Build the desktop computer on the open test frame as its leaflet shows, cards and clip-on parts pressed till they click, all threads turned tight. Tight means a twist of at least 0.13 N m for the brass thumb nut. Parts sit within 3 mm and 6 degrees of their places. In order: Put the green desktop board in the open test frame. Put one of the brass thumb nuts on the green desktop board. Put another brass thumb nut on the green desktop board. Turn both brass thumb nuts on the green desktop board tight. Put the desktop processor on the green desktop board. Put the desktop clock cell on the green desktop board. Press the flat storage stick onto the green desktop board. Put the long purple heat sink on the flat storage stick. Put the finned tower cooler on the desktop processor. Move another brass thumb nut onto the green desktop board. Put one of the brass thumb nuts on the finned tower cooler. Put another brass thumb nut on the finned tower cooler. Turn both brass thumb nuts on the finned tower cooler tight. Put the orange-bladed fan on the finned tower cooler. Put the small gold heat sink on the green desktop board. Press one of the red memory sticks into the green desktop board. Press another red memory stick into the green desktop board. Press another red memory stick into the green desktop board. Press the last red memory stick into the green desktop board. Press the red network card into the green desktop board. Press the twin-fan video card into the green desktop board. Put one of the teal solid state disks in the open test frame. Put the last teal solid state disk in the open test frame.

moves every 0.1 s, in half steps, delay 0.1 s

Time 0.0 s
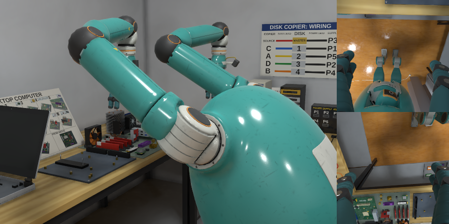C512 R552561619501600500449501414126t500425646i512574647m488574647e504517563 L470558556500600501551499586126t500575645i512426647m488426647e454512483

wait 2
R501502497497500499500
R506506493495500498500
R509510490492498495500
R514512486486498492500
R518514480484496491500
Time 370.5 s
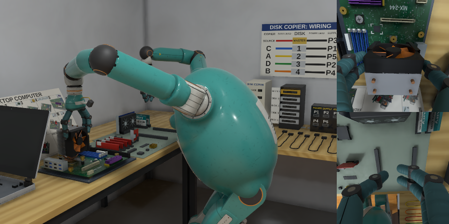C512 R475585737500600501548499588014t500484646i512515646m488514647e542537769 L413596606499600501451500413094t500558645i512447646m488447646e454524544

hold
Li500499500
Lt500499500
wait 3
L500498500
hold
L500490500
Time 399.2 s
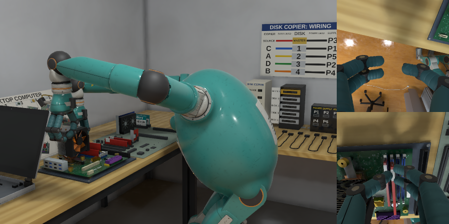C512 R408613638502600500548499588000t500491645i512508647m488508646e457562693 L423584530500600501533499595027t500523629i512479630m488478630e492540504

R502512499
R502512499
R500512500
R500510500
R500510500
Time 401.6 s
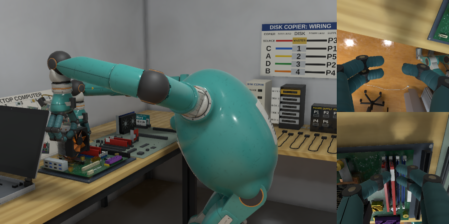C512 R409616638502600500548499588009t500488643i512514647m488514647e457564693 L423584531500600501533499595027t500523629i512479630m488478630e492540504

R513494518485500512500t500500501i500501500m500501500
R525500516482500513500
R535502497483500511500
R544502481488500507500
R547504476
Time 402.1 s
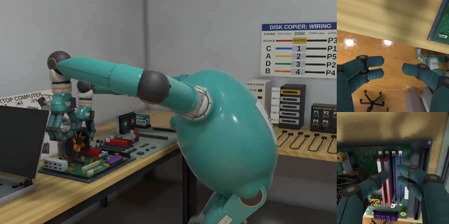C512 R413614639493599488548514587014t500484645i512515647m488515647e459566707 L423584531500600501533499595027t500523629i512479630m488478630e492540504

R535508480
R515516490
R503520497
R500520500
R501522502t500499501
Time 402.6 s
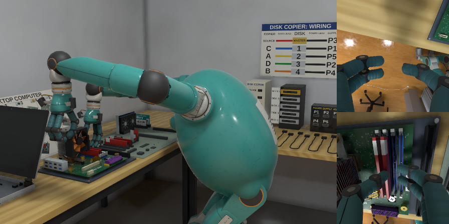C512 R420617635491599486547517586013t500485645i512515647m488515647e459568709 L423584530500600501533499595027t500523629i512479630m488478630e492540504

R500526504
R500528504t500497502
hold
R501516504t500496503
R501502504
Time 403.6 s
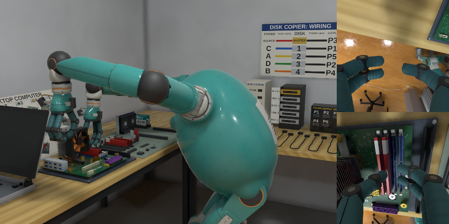C512 R420614635492599486547517586016t500482647i512515647m488515647e459567709 L423584530500600501533499595027t500523629i512479630m488478630e492540504

Rt500502499
R501500502
R514500520502500499500
R535500553505500496500
R552500581509500495500
R564502596511500494500
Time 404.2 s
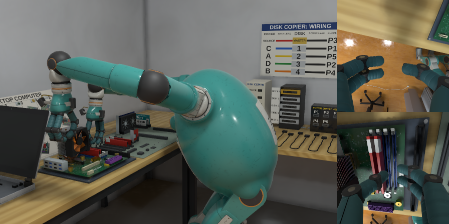C512 R424614640493599488548514587014t500484646i512515647m488515647e460567714 L423584530500600501533499595027t500523629i512479630m488478630e492540504

R570502602512500493500
R571502604514500492500
R563502594512500493500
R554502580510500492500
R537500552
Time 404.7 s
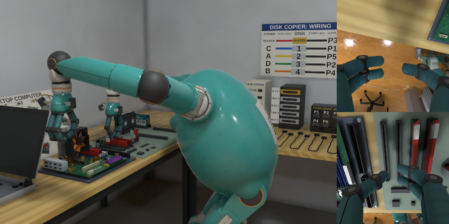C512 R442614666497600498548503588014t500484646i512515647m488515647e470566736 L423584530500600501533499595027t500523629i512479630m488478630e492540504

R515500522503500497500
hold
hold
R498502501
R483512511502500499500
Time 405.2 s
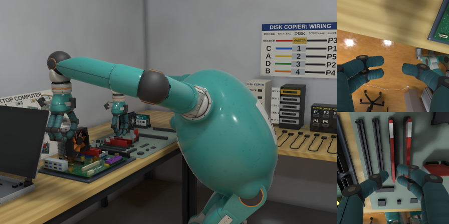C512 R446614673500600500548500588014t500484646i512515647m488515647e474565742 L423584530500600501533499595027t500523629i512479630m488478630e492540504

R466526517
R471536513
R488538507
R496524501500500500500
hold
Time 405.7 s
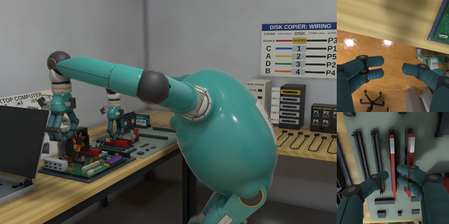C512 R441622676501600501548498588014t500484646i512515647m488515647e474569742 L423584530500600501533499595027t500523629i512479630m488478630e492540504

R500500500
hold
Rt500505500i500495500m500495500
Rt500506500i500494500
Rt500506500i500494500m500494500
Rt500506500i500493500m500494500
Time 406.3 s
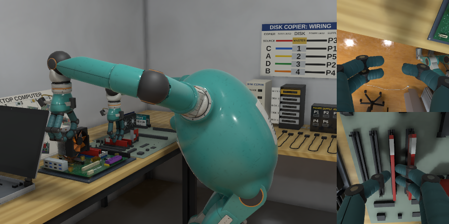C512 R441622676501600501548498588005t500489646i512511647m488511647e474569742 L423584530500600501533499595027t500523629i512479630m488478630e492540504

Rt500501499i500498499m500497499
R499492498t500508496i500493497m500494497
R499482498t500515492i500488494m500490495
R499470498t500520489i500485492m500486493
R498466494t500519490
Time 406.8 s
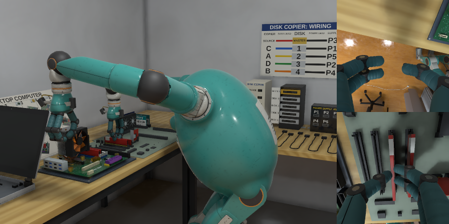C512 R441619676501600501548498588001t500491645i512509647m488509646e474568741 L423584530500600501533499595027t500523629i512479630m488478630e492540504

R486466473i500485493
R474468448
R462474427502498499500
R457480414
R454484406
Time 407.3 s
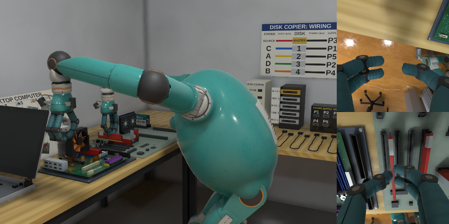C512 R435611664501600502547498588000t500491645i512508646m488509646e467564731 L423584530500600501533499595027t500523629i512479630m488478630e492540504

R453486404
R454488406
R456494412
R465510430
R476524453
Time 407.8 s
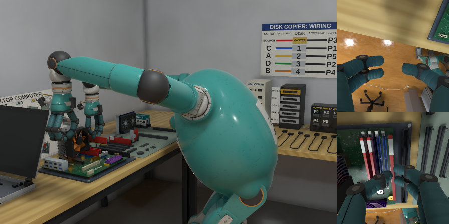C512 R422609639502600502547497588000t500491645i512508646m488509646e458561704 L423584530500600501533499595027t500523629i512479630m488478630e492540504

R488518479
R495506493
hold
hold
hold
R500500500498502501500
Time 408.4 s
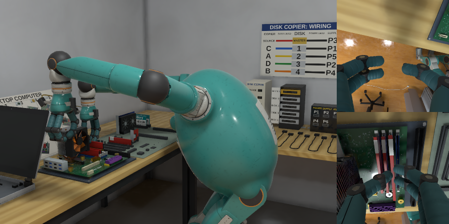C512 R420612635501600502547498588000t500491645i512508646m488509646e457562697 L423584530500600501533499595027t500523629i512479630m488478630e492540504

R501502497497504499500
R502504499
R502506499
R500508500
R500510500
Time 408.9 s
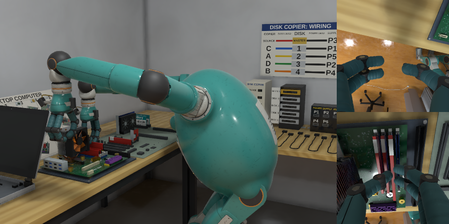C512 R420613635501600501549499587000t500491645i512508646m488509646e457563698 L423584530500600501533499595027t500523629i512479630m488478630e492540504

R500510500
R500510500
R500512500
R500512500
R500512500
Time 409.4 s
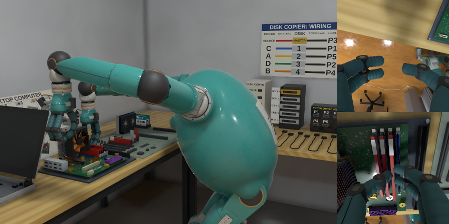C512 R420616635501600501549499587000t500492645i512509647m488509646e458565698 L423584530500600501533499595027t500523629i512479630m488478630e492540504

R499512498t500517491m500485493
R500500500
hold
hold
hold
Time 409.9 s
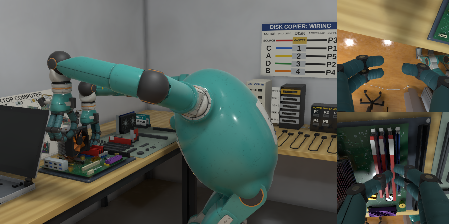C512 R420616635501600501549498587000t500492644i512509647m488509646e458565698 L423584530500600501533499595027t500523629i512479630m488478630e492540504

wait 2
Rt500516493
R499500498t500508497i500492497m500493497
Rt500500499i500501500m500501500
Rt500498500i500502500m500502500
Rt500497500i500502500m500502500
Rt500495500i500503499m500503499
hold
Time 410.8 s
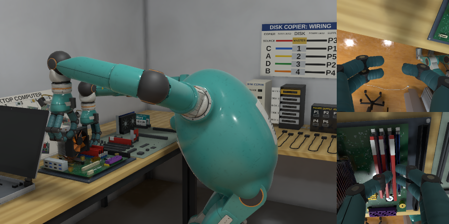C512 R420616635501600501549498587004t500491644i512512647m488512647e458565698 L423584530500600501533499595027t500523629i512479630m488478630e492540504

Rt500494501m500502500
Rt500494501
R500496500t500493502
R500486500
R503488507493500505500t500496502i500501500
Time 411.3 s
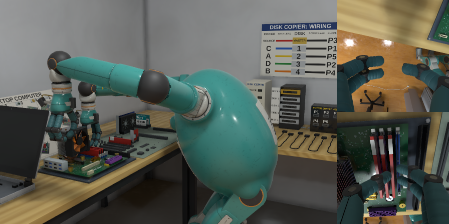C512 R420616635501600501549499587010t500487643i512514646m488515647e458565698 L423584531500600501533499595027t500523629i512479630m488478630e492540504

R508496522481498512500t500500501
R510508526479498512500
R506516515
R503520501
R501520497
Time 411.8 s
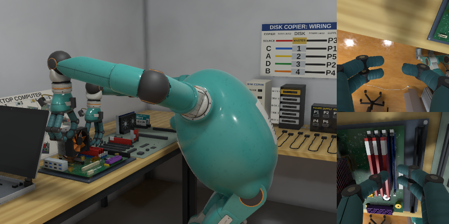C512 R422616638494599490548512587014t500484645i512515646m488515647e459568709 L423584531500600501533499595027t500523629i512479630m488478630e492540504

R502524499t500499500
R501526502
R503528501t500496502
Rt500496503
R503516503t500495504
